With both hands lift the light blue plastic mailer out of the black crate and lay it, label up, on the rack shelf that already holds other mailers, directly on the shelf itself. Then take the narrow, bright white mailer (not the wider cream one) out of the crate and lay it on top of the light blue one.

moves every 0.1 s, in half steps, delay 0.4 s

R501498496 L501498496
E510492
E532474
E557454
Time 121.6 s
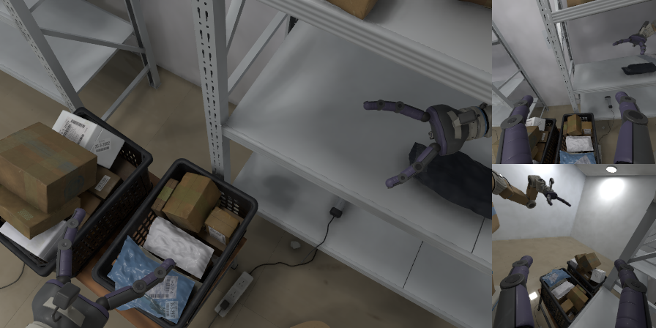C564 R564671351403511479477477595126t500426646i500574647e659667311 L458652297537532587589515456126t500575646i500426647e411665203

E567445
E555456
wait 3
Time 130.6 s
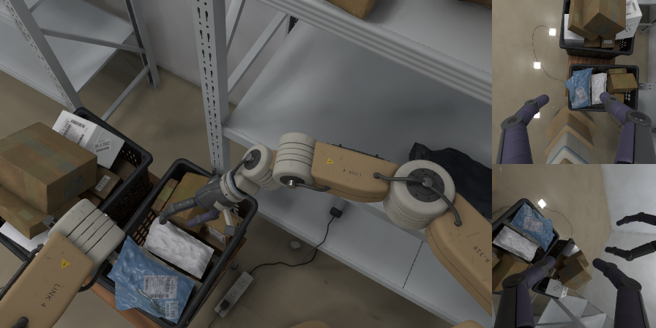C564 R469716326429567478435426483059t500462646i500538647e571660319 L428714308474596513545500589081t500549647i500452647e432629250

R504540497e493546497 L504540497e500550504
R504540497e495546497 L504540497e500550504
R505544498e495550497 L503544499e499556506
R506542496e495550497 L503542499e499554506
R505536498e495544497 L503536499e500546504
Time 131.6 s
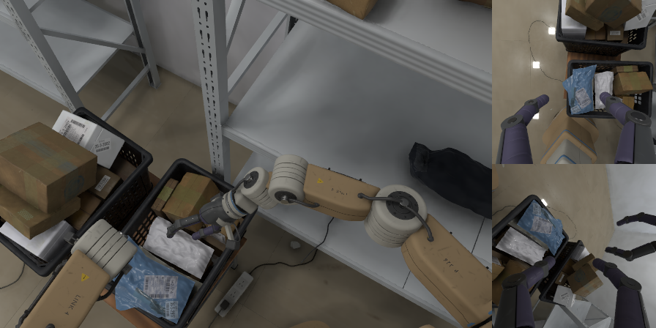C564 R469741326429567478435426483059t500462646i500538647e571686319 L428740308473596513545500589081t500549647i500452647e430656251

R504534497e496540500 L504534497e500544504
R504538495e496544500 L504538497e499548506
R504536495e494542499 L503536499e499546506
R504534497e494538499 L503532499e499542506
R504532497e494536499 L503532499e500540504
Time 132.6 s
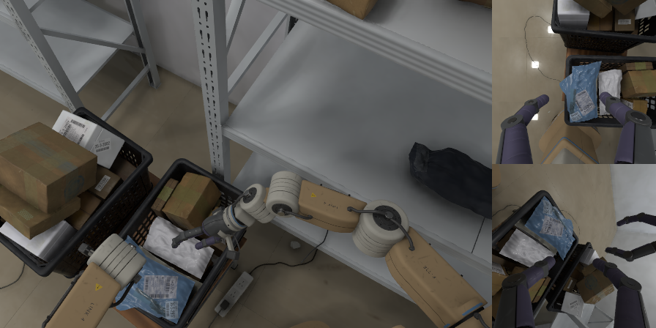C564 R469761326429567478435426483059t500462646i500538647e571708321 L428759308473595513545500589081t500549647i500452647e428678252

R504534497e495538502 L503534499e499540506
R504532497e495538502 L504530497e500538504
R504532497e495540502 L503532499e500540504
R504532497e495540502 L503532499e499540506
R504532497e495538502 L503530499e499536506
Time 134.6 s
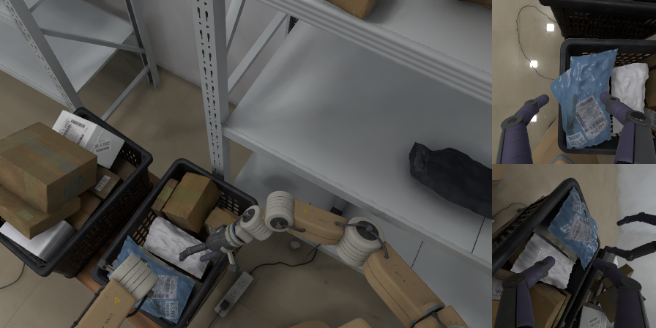C564 R470793326429567478435426483059t500462646i500538647e572748326 L428792308473595513545500589081t500549647i500452647e425712253

R487516489505498507500 L502518496496500498500e506504510
R480528486506498510500 L503528495495498497500e511502514
R477532482507498512500 L504532497493498497500e511500514
R476536482509498513500 L504536495493500497500
R476538482510498511500 L503536495493500497500
R477542482509498509500 L503538495493500497500
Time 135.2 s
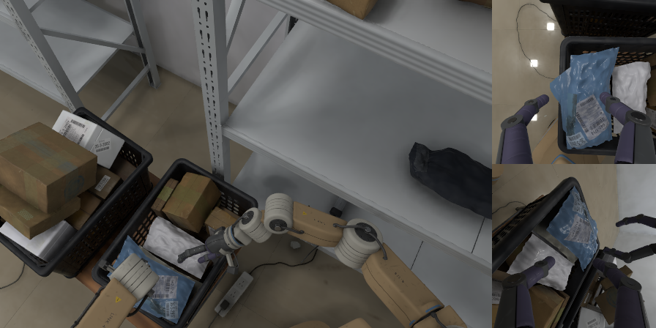C564 R467796325427565479438424481059t500462646i500538647e571752324 L428795307474596511545501589081t500549647i500452647e426712254

R483542485507498508500 L504540497495500497500
R492544489 L503540499496500500500
R497542492 L505538503496500503500
R500526496 L513524519499500502500t500499499
L519510534503500499500
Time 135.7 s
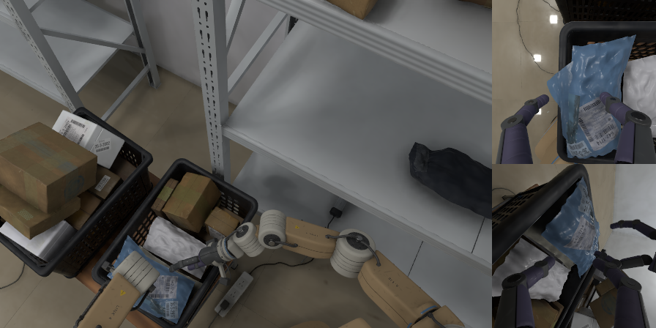C564 R460806321422560482445421474059t500462646i500538647e569760320 L428805306477597505544506589081t500549647i500452647e427717258

R504496500 L524502543509500495500
L521504539517500493500t500501500
R504494502 L516510527526500488500t500502500
R504494502 L510518516535500483500t500499500i500509501
R504492502 L505512507537500482500t500493500i500513500
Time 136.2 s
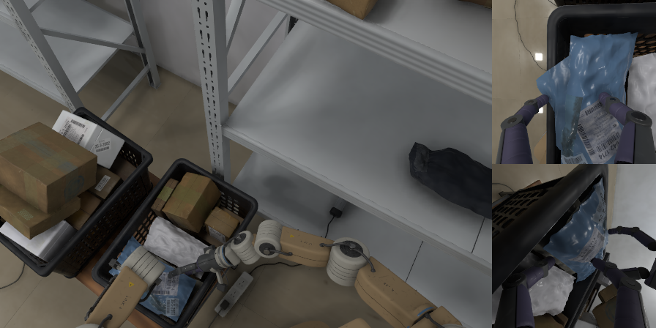C564 R459814319421559482447420473059t500462646i500538647e567763317 L431812311477597504544507590080t500547646i500451646e431721263

R505490503 L505504503535500483500t500489500i500517500
R506490501 L505500503529500485500t500492500i500512500
R504492500 L505496504521500488500t500493500i500509500
L503496504512500494500t500494500
hold
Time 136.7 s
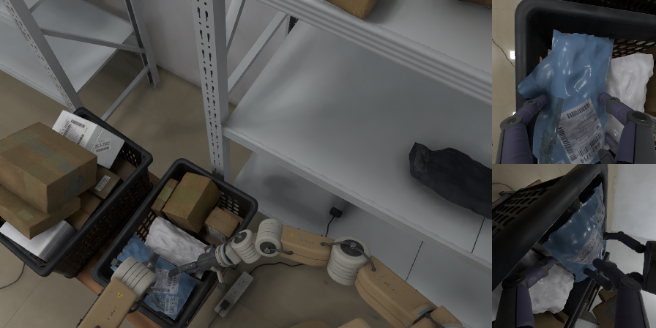C564 R459813321421559482447420473059t500462646i500538647e568762318 L434814318490595530543477587068t500542646i500458646e420725252

hold
L503496499t500498500
Li500503500
Lt500499500
R503496499 Li500502500
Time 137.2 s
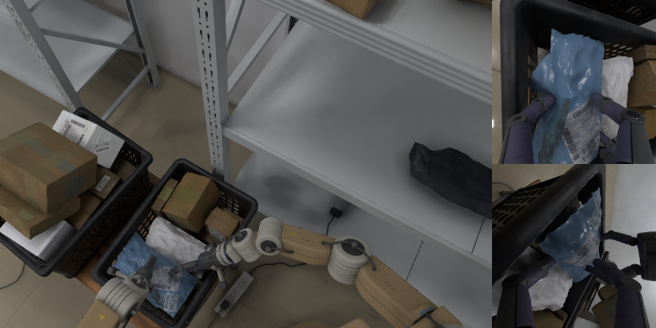C564 R460812321421559482447420473060t500461646i500538647e568762318 L434814318495592539541466585055t500535646i500463646e417728246

hold
R501496498
hold
hold
hold
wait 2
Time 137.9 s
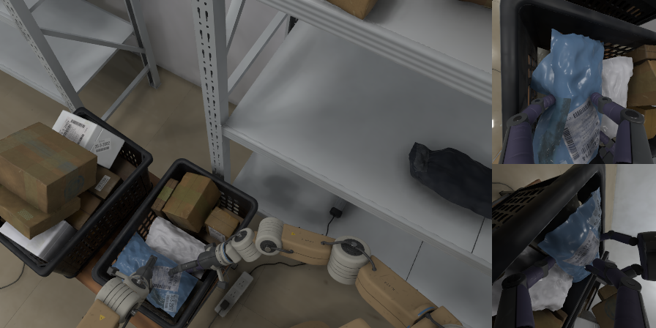C564 R459812321421559482447420473060t500461646i500538647e568762318 L434814318495592539541466585055t500535646i500463647e416728246

hold
hold
hold
Li500502500
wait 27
R504500502499502497500 L504496502503500499500t500502500i500501500
R504506506499502493500 L505496503t500508500i500495500
R502512505499502488500 L508494506504500500500t500514500i500489500
R499514502499502488500 L510492511505500498500t500513500i500489500
R496510494 L511492514505502498500i500491500
R494504488501502498500 L515492516504506497500
R495496487501502503500 L517492519503506499500i500498500
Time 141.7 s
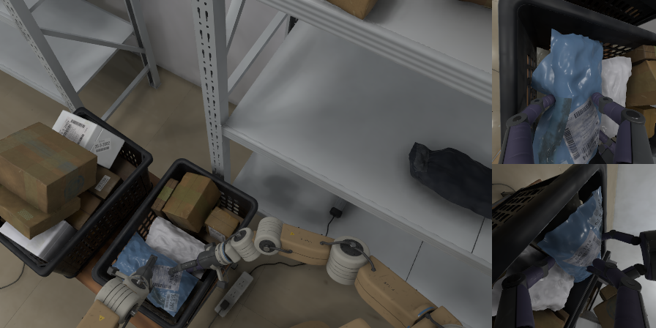C564 R459813322423561483444422474060t500461646i500538647e565760317 L435814319495591540541465584064t500540646i500459647e416728246

R498490486499500506500t500500499 L515492519503506499500
R499488488498500508500 L508496511i500502500
R499486488498500508500 L499498502500504500500i500503500
R500484491498500508500 L491500491499504502500i500504500
R503486495 L487500485499504502500i500505500
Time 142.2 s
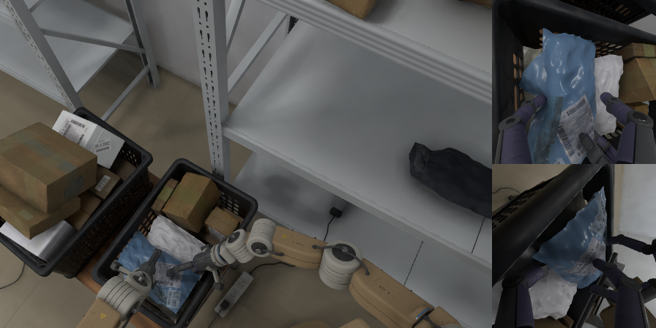C564 R458815320425563483441423475060t500461646i500538647e563760315 L438813323498590543543462582088t500550646i500446647e418728248

R504488500 L485502481i500505500
R504490500499500502500 L483502485500502500500i500505500
R505492503498500504500t500501501 L482502491504502497500i500505500
R506492501 L483498498506502496500
R504494500501500503500 L489494504509502495500i500502501
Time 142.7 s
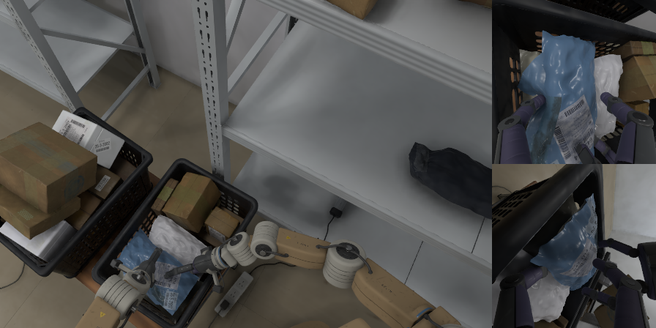C564 R457813319421559483445420476060t500461646i500538647e565761316 L436813323499590543546462580086t500550646i500448646e416728246

L499490506509502495500
hold
L504494502
Li500501500
Rt500501499
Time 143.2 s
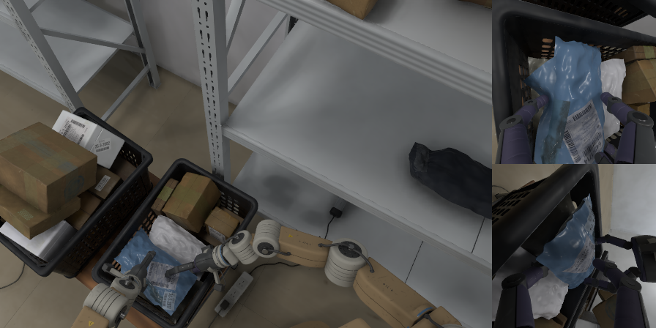C564 R457812319420558482447419476060t500461646i500538647e566762317 L432813322502588547547458578083t500551646i500452646e414730241

hold
Li500500501
Li500500501
Li500501500
Li500501500
Li500501499
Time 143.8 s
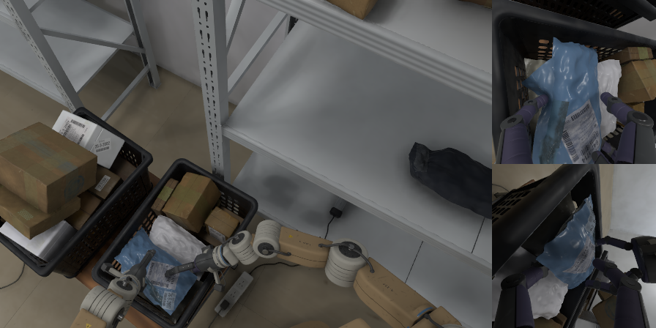C564 R457812319420557482447419476059t500462646i500538647e566762317 L432813322503588548547456577083t500551646i500451647e414730240

hold
Lt500486500i500514500
Lt500484501i500521501
Rt500500501 Lt500483500i500525498
Lt500485499i500524497
Lt500485499i500522496
Lt500486499i500520496
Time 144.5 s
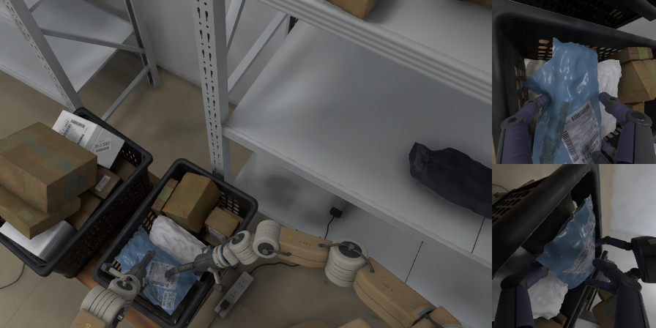C564 R457812319420557482447419476059t500462646i500538647e566762317 L432813322503588548547456577064t500540646i500459647e413730240

Rt500502500 Lt500487498i500519495
Lt500486498i500519495
Rt500502499 Lt500486497i500516495
Lt500486497
Lt500485495i500510496
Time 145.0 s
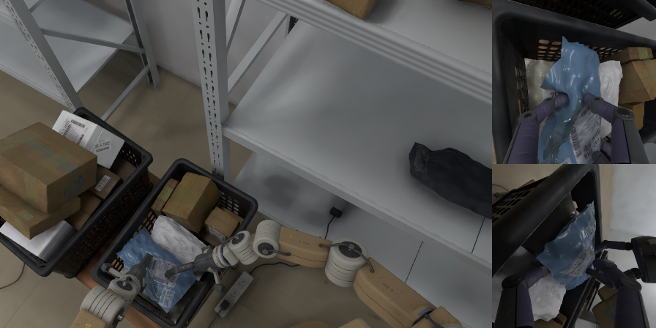C564 R457812319420558482447419476060t500461647i500538647e566762317 L432813322503588548547456577015t500519646i500487644e413730240

Lt500485494
hold
hold
hold
Rt500512500i500488500
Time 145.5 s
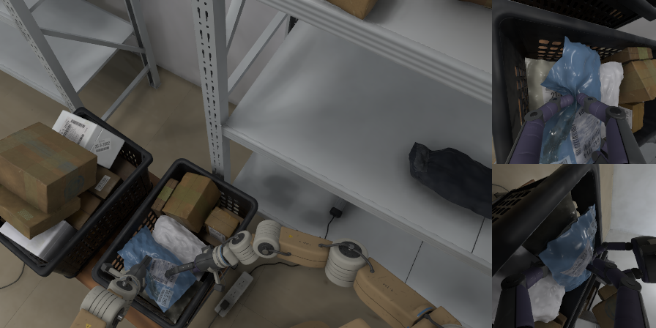C564 R457812319420557482447419476059t500462646i500538647e566762317 L432813322503588548547456577003t500511646i500491644e413730240

Rt500509502i500484501
Rt500514499i500478496
Rt500515498i500478495
Rt500515498i500479494
Rt500514498i500482495
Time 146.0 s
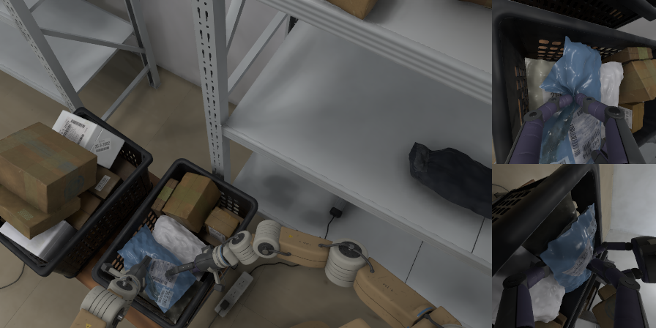C564 R457812319420558482447419476040t500470647i500526647e566762317 L432813322503588548547456577003t500510646i500490644e413730240

Rt500514497i500486495
Rt500515496i500490496
Rt500515495
Rt500515495
Rt500515495
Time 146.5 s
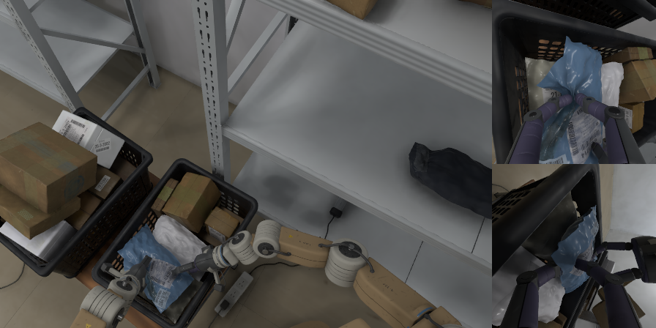C564 R457812319420558482447419476006t500484646i500506643e566762317 L432813322503588548547456577004t500510646i500490644e413730240

hold
Rt500512495
hold
Lt500489495
hold
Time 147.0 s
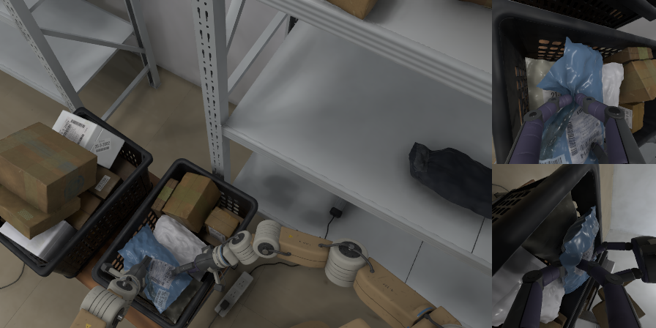C564 R457812319420558482447419476002t500491646i500509644e566762317 L432813322503588548547456577003t500509645i500490644e413730240

hold
hold
hold
R503490499 L503492499
R503478499e495478497 L502480501e502496501
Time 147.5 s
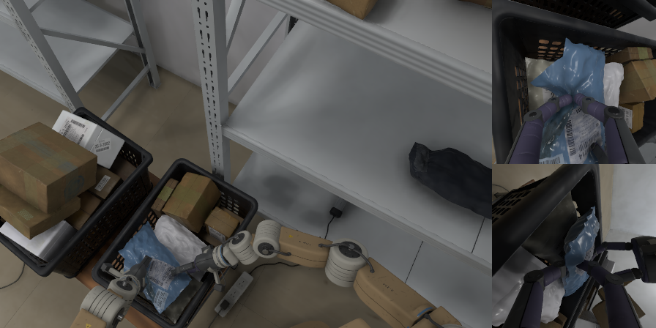C564 R457812319420558482447419476001t500492645i500510644e566762317 L432813322503588548547456577002t500508645i500490644e413730240

R503464499e495460493 L502466501e503488499
R504450497e494450490 L503452499e504480497
R504442495e495446493 L503442499e504474497
R504446497e495448493 L503446499e504472497
R503456499e492452489 L503454499e504472500
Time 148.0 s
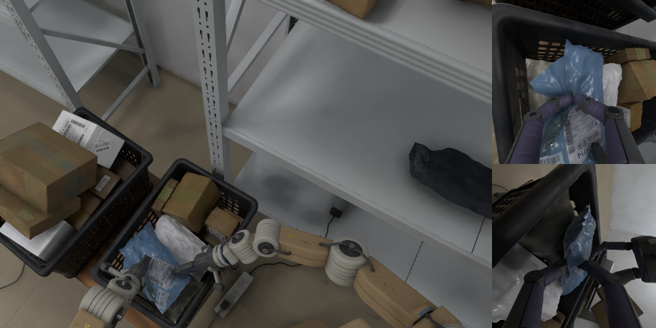C564 R457808320420558483447419476001t500492645i500510645e566759317 L432809323503588548547456577002t500508645i500490644e413728240

R504460497e492456489 L503460499e504474500
R504458497e492456489 L503458499e504472500
R504458497e492456489 L503460499e504474502
R504460497e490456489 L504460500e505472503
R504462497e492456489 L504462497e505472503
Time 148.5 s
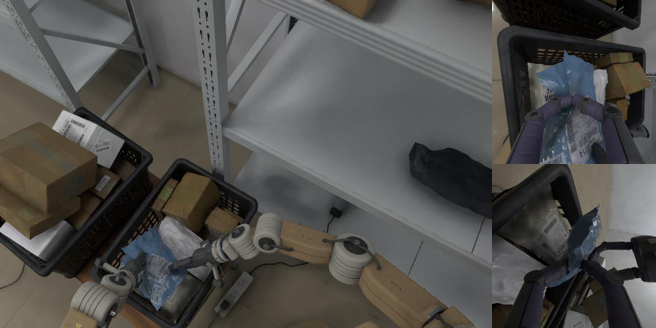C564 R457796320420558483447419476001t500492645i500510645e566746315 L432797323503587548547456577000t500504643i500492644e414721239

R504462497e492456489 L503460499e504472500
R505458498e492454489 L503458499e504474500
R504454497e490450489 L503454499e506470501
R504454497e490450489 L504456497e505470503
R504460497e490454489 L504460497e505474503
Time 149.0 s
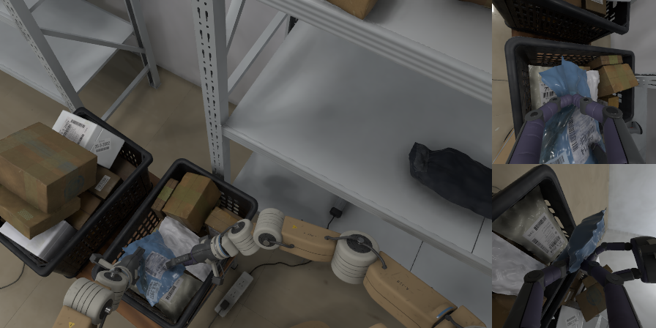C564 R457786319420558482447419476001t500492645i500510645e565736314 L432788323503588548547456577000t500504643i500492644e415713238

R504470497e487458485 L504468497e505480503
R504484495e487472485 Le505492503
hold
hold
hold
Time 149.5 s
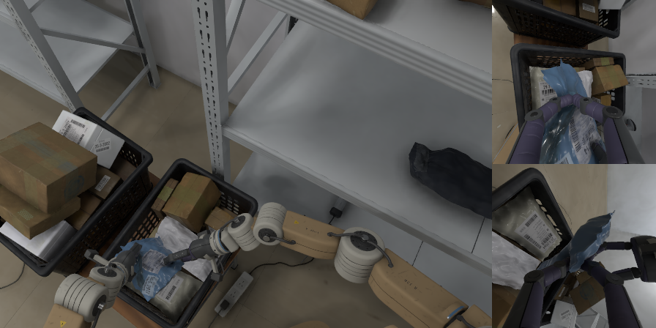C564 R457777319420557482447419476001t500492645i500510645e564724312 L432778322503588548547456577000t500504643i500492644e416706238

hold
hold
hold
hold
hold
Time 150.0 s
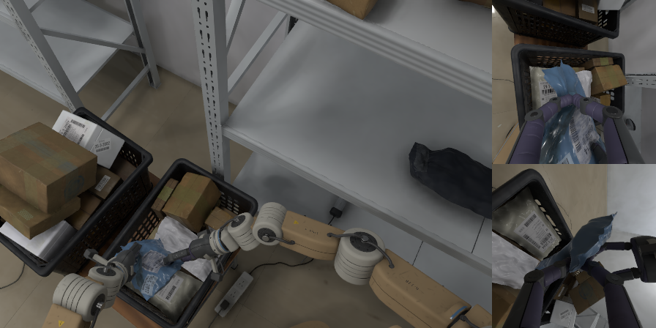C564 R457777319420558482447419476001t500492645i500510645e564723311 L432778322503588548547456577000t500504643i500492644e416706237

hold
hold
hold
hold
hold
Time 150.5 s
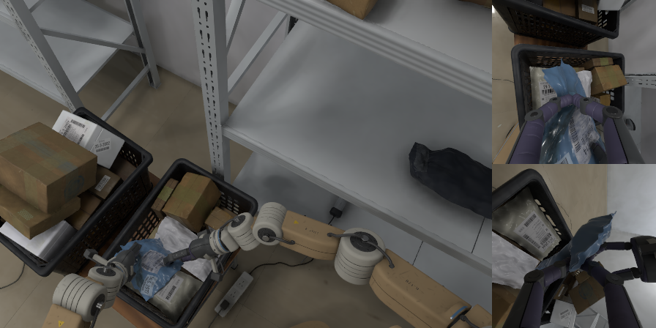C564 R457777319420558482447419476001t500492645i500510645e564723311 L432778322503588548547456577000t500504643i500492644e416706237

hold
hold
hold
hold
hold
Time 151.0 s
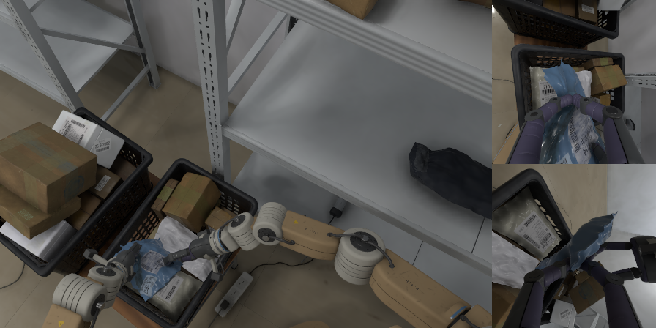C564 R457777319420558482447419476001t500492645i500510645e564723311 L432778322503588548547456577000t500504643i500492644e416706237

hold
hold
hold
hold
hold
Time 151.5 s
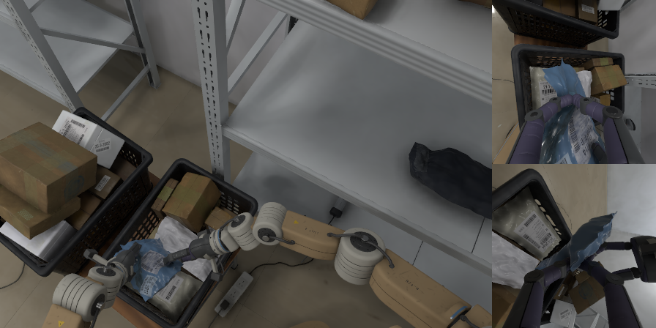C564 R457776319420558482447419476001t500492645i500510645e564723311 L432778322503588548547456577000t500504643i500492644e416706237

hold
hold
hold
hold
hold
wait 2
